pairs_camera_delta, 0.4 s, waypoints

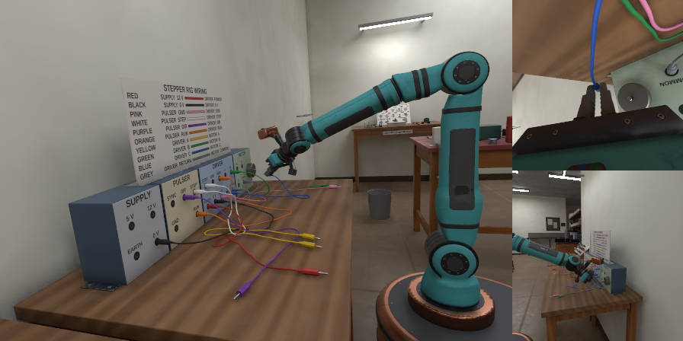R 57 10 1311, -45 55 70, -75 19 -63, 11. Camera 310, -9 -98 -18

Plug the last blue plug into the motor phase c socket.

position x=+18 y=-25 z=-120 rotation rx=-1.9 ry=-20.4 rz=-3.6 grip=-11
